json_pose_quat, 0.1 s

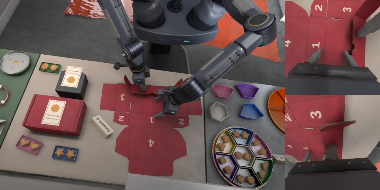R 458 -183 31, 25 25 -93, -97 6 -25, 0. L 550 -117 18, -3 -43 -90, -100 7 0, 75. Base. Camera 860 -251 811, -42 7 -90, 2 100 7
{"right": {"position": [0.458, -0.183, 0.031], "rotation": [0.181, -0.687, 0.704, 0.000], "gripper": 0.000}, "left": {"position": [0.550, -0.117, 0.018], "rotation": [0.161, 0.663, -0.715, 0.151], "gripper": 0.075}, "base": [0.000, 0.000, 0.000]}

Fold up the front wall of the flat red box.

{"right": {"position": [0.455, -0.186, 0.033], "rotation": [0.173, -0.685, 0.708, 0.004], "gripper": 0.001}, "left": {"position": [0.546, -0.118, 0.005], "rotation": [0.160, 0.661, -0.718, 0.147]}}
